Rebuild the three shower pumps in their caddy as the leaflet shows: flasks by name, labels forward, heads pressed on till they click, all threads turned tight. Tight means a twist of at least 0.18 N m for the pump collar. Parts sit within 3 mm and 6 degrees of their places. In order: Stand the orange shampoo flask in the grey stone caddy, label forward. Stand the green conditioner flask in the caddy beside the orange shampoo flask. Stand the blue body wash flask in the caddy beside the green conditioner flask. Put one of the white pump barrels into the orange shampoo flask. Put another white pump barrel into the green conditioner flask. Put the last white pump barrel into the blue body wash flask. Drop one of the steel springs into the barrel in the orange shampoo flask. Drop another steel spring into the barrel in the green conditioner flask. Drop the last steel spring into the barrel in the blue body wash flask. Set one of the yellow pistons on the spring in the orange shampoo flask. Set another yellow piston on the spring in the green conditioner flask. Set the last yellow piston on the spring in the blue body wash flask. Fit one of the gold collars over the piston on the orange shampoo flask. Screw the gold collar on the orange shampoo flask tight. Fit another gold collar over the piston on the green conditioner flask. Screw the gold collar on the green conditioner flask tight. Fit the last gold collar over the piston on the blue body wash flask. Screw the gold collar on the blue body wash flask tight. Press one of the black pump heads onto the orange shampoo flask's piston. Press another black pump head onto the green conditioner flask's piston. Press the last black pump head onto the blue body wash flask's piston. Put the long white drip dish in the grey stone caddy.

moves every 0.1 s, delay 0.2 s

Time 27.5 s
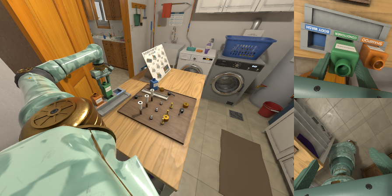C540 R589560255501600500557500418110e604509184 L429592392500600500442500418052e402544325 E555539

L501511500
L500509499
L500510499
L499512499
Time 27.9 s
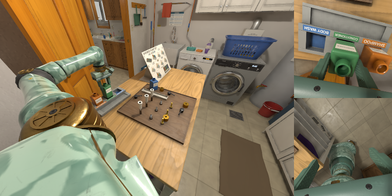C540 R589560255501600500557500418110e604509184 L430595392500600500442500418052e402544325 E555539

L500513500
L500512500
L500507499
hold
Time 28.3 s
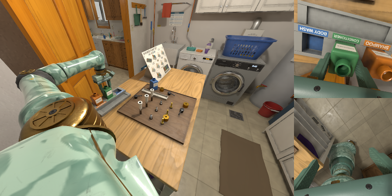C540 R589560255501600500557500418110e604509184 L429601392500600500442500418052e402545325 E555539

hold
L500499500
L500500500500500500512
hold
hold
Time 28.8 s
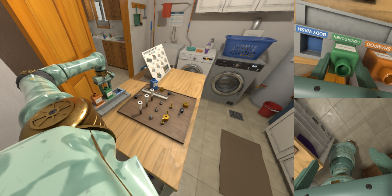C540 R589560255501600500557500418110e604509184 L430602392500600500442500418052e402545325 E555539

hold
L499497499
L500486500
L500473500
L502462500500499500500e502495503
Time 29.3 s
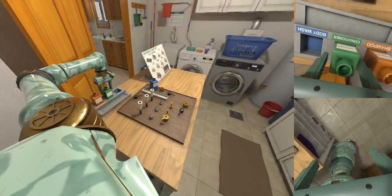C540 R589560255501600500557500418110e604509184 L430602392500600500442500418064e402545325 E555539

L505457501500498500500e505493507
L515459506499494499500e512490515
L526465511498489498506e519490521
L536474515498486496500
